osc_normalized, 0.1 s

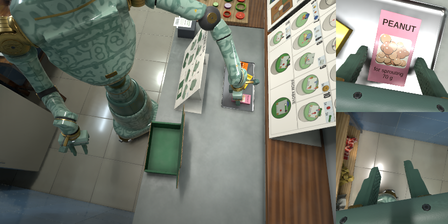R 393 -288 123, 36 -28 -89, -28 -94 18, 38. L 487 576 21, 21 25 -95, 76 -65 -1, 74. Base. Camera 728 41 975, -35 14 -93, 46 88 -4

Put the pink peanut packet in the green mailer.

[0.000, 0.000, 0.000, 0.000, 0.000, 0.000, 0.32, 0.003, -0.001, 0.003, 0.000, 0.000, 0.000, 0.15, 0.000, 0.000, 0.000]
